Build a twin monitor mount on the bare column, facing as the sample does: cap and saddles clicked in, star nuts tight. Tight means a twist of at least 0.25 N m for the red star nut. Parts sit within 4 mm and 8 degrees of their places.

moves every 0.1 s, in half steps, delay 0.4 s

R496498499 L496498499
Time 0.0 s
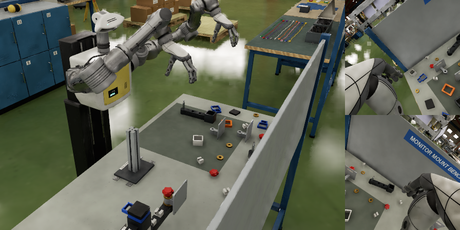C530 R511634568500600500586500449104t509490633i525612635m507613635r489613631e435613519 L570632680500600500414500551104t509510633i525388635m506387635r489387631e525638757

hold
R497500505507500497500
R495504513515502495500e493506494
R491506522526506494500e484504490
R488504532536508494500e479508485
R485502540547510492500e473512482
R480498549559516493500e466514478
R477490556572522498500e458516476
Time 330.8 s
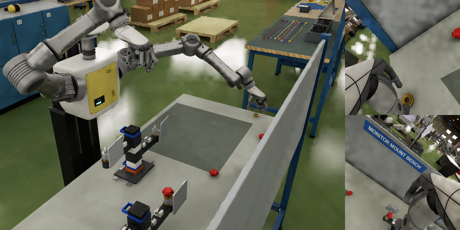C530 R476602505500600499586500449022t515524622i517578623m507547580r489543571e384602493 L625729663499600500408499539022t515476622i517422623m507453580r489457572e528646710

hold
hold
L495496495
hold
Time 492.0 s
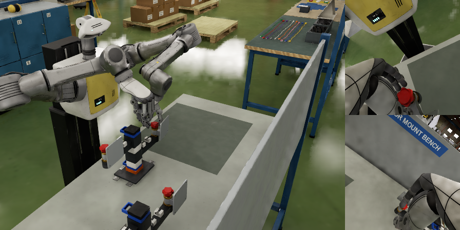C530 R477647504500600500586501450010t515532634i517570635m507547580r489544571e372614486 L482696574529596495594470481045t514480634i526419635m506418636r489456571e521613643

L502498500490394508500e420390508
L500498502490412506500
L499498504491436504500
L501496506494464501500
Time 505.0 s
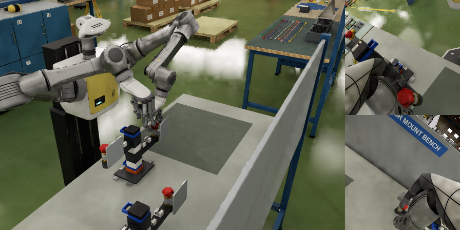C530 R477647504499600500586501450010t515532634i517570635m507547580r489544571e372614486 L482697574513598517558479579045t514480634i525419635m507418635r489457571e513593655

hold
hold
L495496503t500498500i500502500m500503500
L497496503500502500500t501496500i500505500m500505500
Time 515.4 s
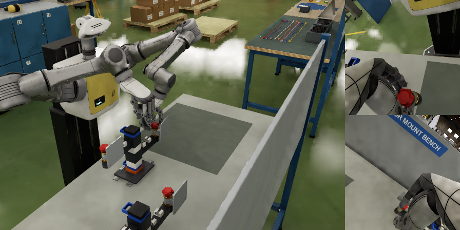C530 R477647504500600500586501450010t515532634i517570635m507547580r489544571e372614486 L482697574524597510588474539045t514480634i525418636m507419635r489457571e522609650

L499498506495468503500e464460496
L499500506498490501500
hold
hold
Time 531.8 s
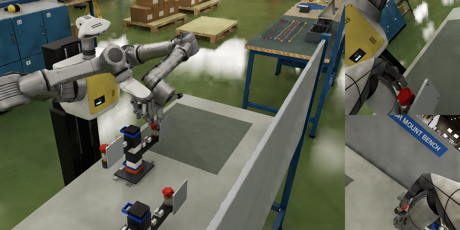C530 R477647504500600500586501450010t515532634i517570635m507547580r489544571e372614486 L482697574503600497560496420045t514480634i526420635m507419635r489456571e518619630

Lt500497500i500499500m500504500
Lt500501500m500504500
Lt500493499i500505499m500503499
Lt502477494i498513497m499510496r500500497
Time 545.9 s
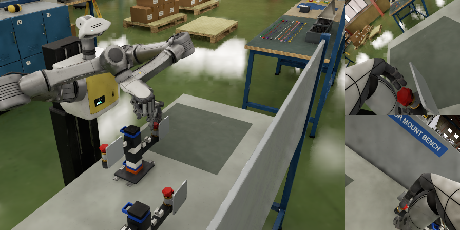C530 R477647504500600500586501450010t515532634i517570635m507547580r489544571e372614486 L482697574499600496471496405048t513481634i526417636m507416635r489457570e512617622

L501500504500460500500
L501500504500446500500
L499500504500440500500e506502508
L500498502500446500500
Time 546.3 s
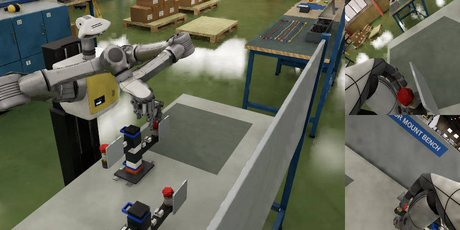C530 R477647504500600500586501450010t515532634i517570635m507547580r489544571e372614486 L482697574499600496476496403046t514480634i526418636m507418635r490457571e512617622

L500498502500458500500
L499498504500476500500
hold
L500498502
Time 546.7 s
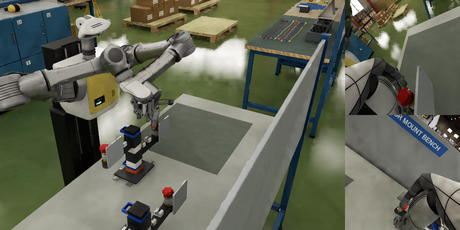C530 R477647504500600500586501450010t515532634i517570635m507547580r489544571e372614486 L482697574501600496513496401045t514480634i526418636m507418635r490457571e513617623

hold
Lt500499500i500502500
Lt501496500i500505500m500504500
Lt501495500i500506500
Lt501495500i500506500m500504500
Lt501496500i500506500m500504500
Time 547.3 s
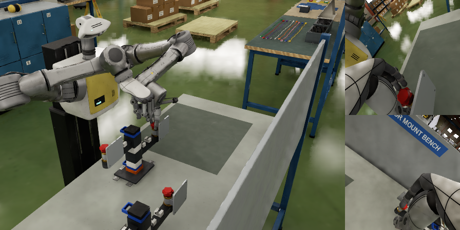C530 R477647504500600500586501450010t515532634i517570635m507547580r489544571e372614486 L482697574502600497527497404045t514480634i526418636m507418635r490457571e514617625

Lt500501500i499501500m500504501
Lm500504501
Lt500495499i499505499m500501500
Lt502476494i499514497m499509496r500500498
Lt504464488i498520494m499516493r500500497
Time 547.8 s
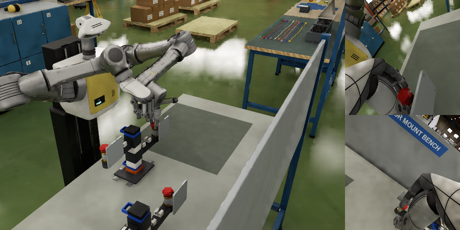C530 R477647504500600500586501450010t515532634i517570635m507547580r489544571e372614486 L482697574502600497527497404035t514475634i526425636m507424635r490457571e514617625

Lt504465488r500500497
Lt504464486i497521493m499517493r500500497
Lt504460483i496523492m499519492r500500497
Lt505456480i496525491m499521491r500500497
Lt506454478i496527490m500522490r500500497
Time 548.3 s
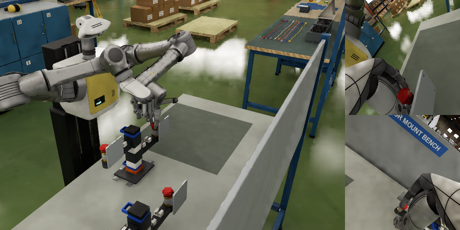C530 R477647504500600500586501450010t515532634i517570635m507547580r489544571e372614486 L482697574502600497527497404031t515473634i527426636m507426635r490457568e514617625

Lt505454478r500499497
L499498504500506500500t505456480i495526491m500521491r500499497
L499498504500518500500t505456480i494525491e496500493
L499498504500524500500t505454478i494526490r500499498
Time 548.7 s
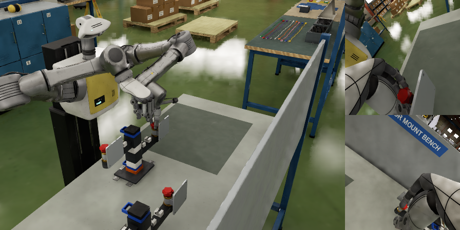C530 R477647504500600500586501450010t515532634i517570635m507547580r489544571e372614486 L482697574502600497527497404030t515472634i527427636m506427635r490457565e514617625

L499498504500526500500t506454478
L499498504500526500500t505454479r499498499
L499498504500526500500t505454479
L499498504500518500500t505454478e495500495
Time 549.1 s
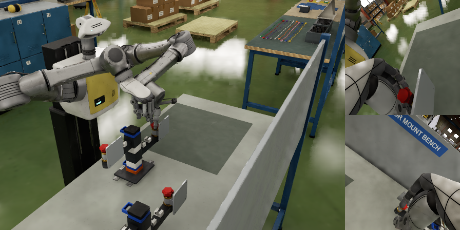C530 R477647504500600500586501450010t515532634i517570635m507547580r489544571e372614486 L482697574501600497519497402030t515473634i526426636m507427635r490456562e513617624

L499498504498510500500t505454478
Lt505454478
Lt505454478i497528490
Lt505454478
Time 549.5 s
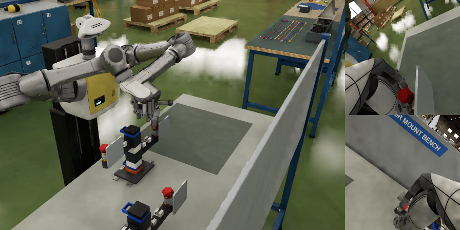C530 R477647504500600500586501450010t515532634i517570635m507547580r489544571e372614486 L482697574500600497502497400030t515473634i525426636m506427635r489453560e513617623

L499498504500510500500t505454478
L499498504500518500500t505454479
L499498504500522500500t504454479
L499498504500524500500t504454479
L499500504498524500500t504454479
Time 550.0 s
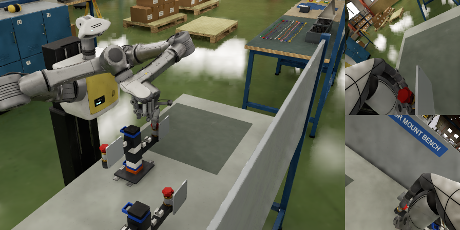C530 R477647504500600500586501450010t515532634i517570635m507547580r489544571e372614486 L482697574500600497502497400030t515473634i525426636m506427635r489453560e512617623

L503500505498522500500t504454478m500517492
L505498503500514500500t504454478m500516493
Lt504454478
Lt504454478
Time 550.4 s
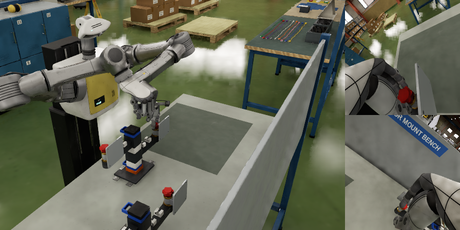C530 R476647504500600500586501450010t515532634i517570635m507547580r489544571e372614486 L482697574500600497490497401029t515473634i525426636m506429634r489453560e512617622

L503500503t504454478
Lt503460483i497525492m500513495e498496500
Lt500482495i499511497m500505498
Lt500501500i500499500m500499500
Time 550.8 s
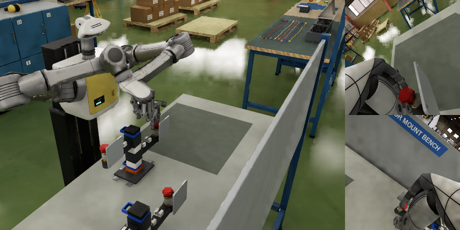C530 R476647504500600500586501450010t515532634i517570635m507547580r489544571e372614486 L482697574499600497480497402028t515473634i525426636m506430634r489453560e512618622

hold
Li500499500
Lt500499500i500499500m500499500
Lt500500499i500498500m500498500
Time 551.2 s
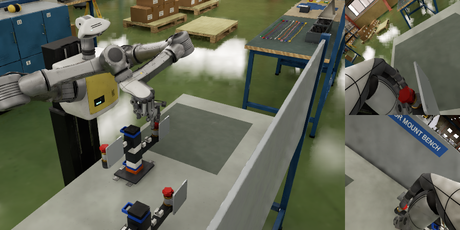C530 R476647504500600500586500450010t515532634i517570635m507547580r489544571e372614486 L482697574499600497480497402030t515474634i525425636m506430634r489453560e512617622

Lt499504499i500495500m500494500r500501502
Lt499507500i500493500m501490500r500501505
Lt499505500i500495500m501490500r500501506
Lt500501501i500499500m501496501r500501506
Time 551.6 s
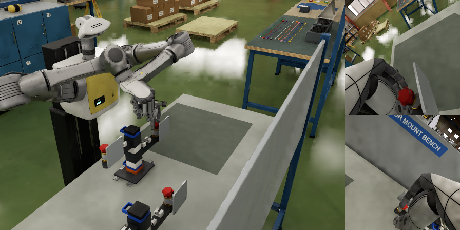C530 R477647504500600500586501450010t515532634i517570635m507547580r489544571e372614486 L482697574499600497480497402035t514476634i525423636m506426635r489453560e512617622

Lt500499500m500501500r501501505
Lm500502500r501502504
Lt500499500
hold
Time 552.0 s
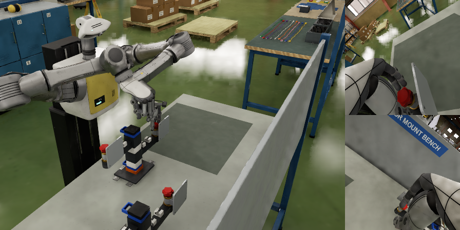C530 R477647504500600500586501450010t515532634i517570635m507547580r489544571e372614486 L482697574499600497480497402049t513482634i525417636m507416635r489455567e512617622

Rt500497500i500503500 L499496504t500501500i500499499m500499500
Rt499494500i499506500 L501482506500492500500t499505500i500495500m500495501
Rt498491500i499509500 L500466508500480500500t499508500i500492500m500492500
Rt498490500i499511500 L502454511500462500500t498510500i500490500m500490500
Rt498489500i500511500 L503450513500448500500t498511500i500490500m500489500e500468527
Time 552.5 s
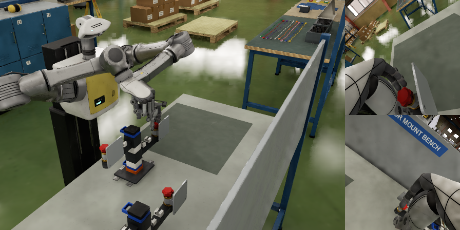C530 R477647504500600500586501450010t515532634i517570635m507547580r489544571e372614486 L482697574499600497480497402046t513480634i525418636m507418635r490457571e512617622

Rt498489500i500511500 L502450517500444500500t499509500i500491500m500491500e501466531
Rt498489500i500511501 L502452517500442500500e504472534
Rt498489500i500511501 L503456515500440500500e508476537
Rt498491500i500509500 L502460517500440502500e507476539
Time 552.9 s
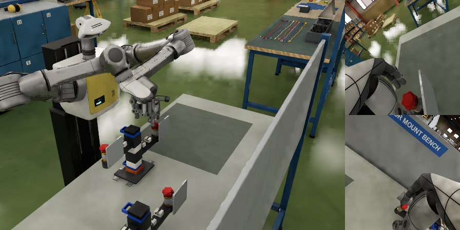C530 R477647504500600500586501450027t514521634i516581635m507547580r489544571e372614486 L483690576500600497501497400065t512490634i525408635m507408635r490457571e512611627

L502460517500442502500e507476543
L502460517501442502500e506478545
L502464517501440502500e513488548
L505466515500440500500e530512556
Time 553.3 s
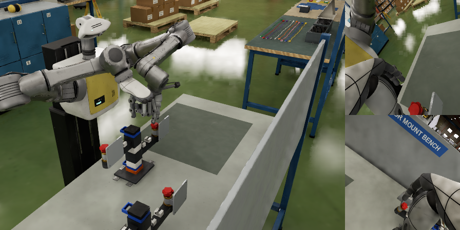C530 R477647504500600500586501450045t512509634i516594636m507547580r489544571e372614486 L483681578502600497539496408079t511496634i525401636m507401635r490457571e513606633

L504468517500442500500e541534561
L504468517500442502500e543542563
L504470517500440502500e538542564
L502472517500440502500e528530566
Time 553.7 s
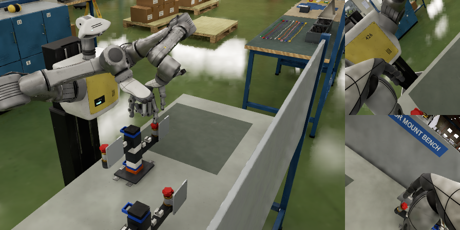C530 R476647504500600500586500450053t511503634i516599635m507547580r489544571e372614486 L484672582503600498579497439079t511497634i525401636m507401635r490457571e516601647

L500476516500440502500
L502480517500440502500
L502486517500444502500e506504563
L503494515498452500500e505508557
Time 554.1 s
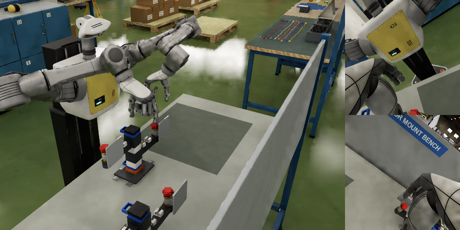C530 R477647504500600500586501450053t511503634i516599635m507547580r489544571e372614486 L485665585503600500598497480079t511497634i525401636m507401635r490457571e524608662

L504508511498462500500e500502543
L500520508500472502500e498500528
L499516506500484502500
hold
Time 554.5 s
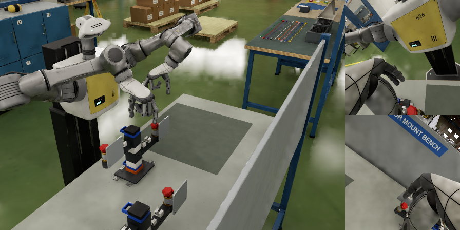C530 R476646504500600500586500450053t511503634i516599635m507547580r489544571e372614486 L485662587502600501598498519079t511497634i525401636m507401635r490457571e524607673

hold
hold
hold
R499498504
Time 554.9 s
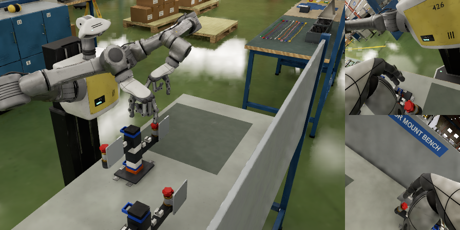C530 R477647504499600500586501450053t511503634i516599635m507547580r489544571e372614486 L486665589501600501592498540079t511497634i525401636m507401635r490457571e523607680

R501498506
R501498506
hold
hold
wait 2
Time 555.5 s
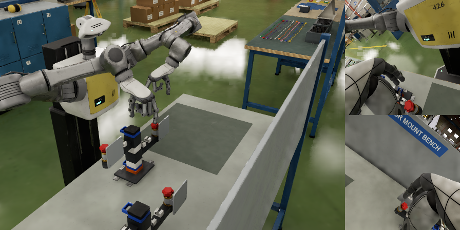C530 R477647504500600500586501450053t511503634i516599635m507547580r489544571e372614486 L486665589501600501592499540079t511497634i525401636m507401635r490457571e523607681

hold
hold
hold
hold
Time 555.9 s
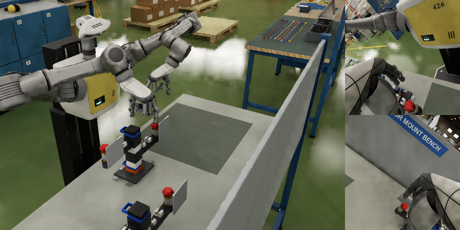C530 R477647504500600500586501450053t511503634i516599635m507547580r489544571e372614486 L486665589501600501592499540079t511497634i525401636m507401635r490457571e523607681

hold
hold
hold
hold
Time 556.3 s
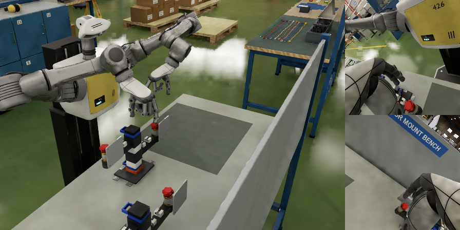C530 R477647504500600500586501450053t511503634i516599635m507547580r489544571e372614486 L486665589501600501592499540079t511497634i525401636m507401635r490457571e523607681

done
